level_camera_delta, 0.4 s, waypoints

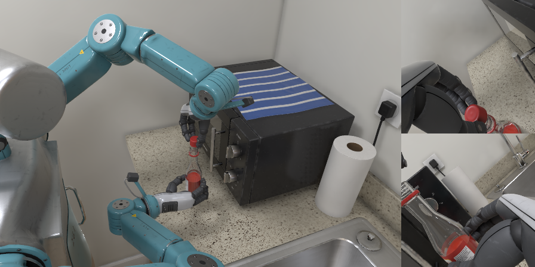R -4 632 658, 37 14 92, 93 1 -37, 38, tips 15 20 124, 20 73 125, 4 73 125. L -1 492 666, 0 100 0, 53 0 -85, 22, tips 15 -28 125, 21 -66 125, 5 -64 125. Camera 1672, 2 58 81, 100 -3 0

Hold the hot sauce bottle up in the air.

R499499499499500501485t503528492i500483495m500489497 L499507498500500500497t501498499i500501500m499500500
